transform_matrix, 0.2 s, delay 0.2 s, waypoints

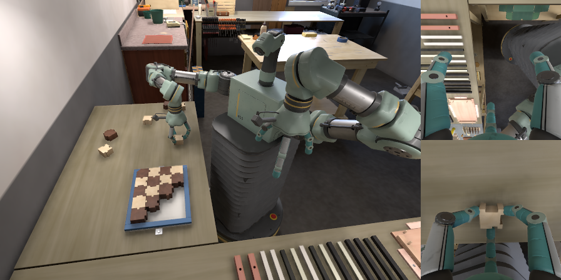R 361 -196 34, 0 0 -100, -89 -47 0, 47, tips 0 -31 147, 29 17 146, -26 15 146. L 317 311 291, 0 0 -100, 0 -100 0, 142, tips 0 82 147, 71 -41 147, -71 -41 147. Base. Camera 754 530 703, -49 -59 -64, -79 62 3
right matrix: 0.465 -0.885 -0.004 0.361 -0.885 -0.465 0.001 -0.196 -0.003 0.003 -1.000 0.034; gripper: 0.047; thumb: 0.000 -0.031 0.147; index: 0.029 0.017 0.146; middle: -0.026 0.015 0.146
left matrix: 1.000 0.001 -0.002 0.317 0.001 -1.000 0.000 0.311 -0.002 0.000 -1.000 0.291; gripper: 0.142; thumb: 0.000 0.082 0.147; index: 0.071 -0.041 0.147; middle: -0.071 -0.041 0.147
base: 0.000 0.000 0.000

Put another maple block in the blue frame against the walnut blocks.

right matrix: 0.465 -0.885 -0.003 0.361 -0.885 -0.465 0.001 -0.196 -0.003 0.002 -1.000 0.075; gripper: 0.032; thumb: 0.000 -0.019 0.143; index: 0.014 0.008 0.141; middle: -0.013 0.007 0.141
left matrix: 1.000 0.001 -0.001 0.317 0.001 -1.000 0.000 0.311 -0.001 0.000 -1.000 0.291
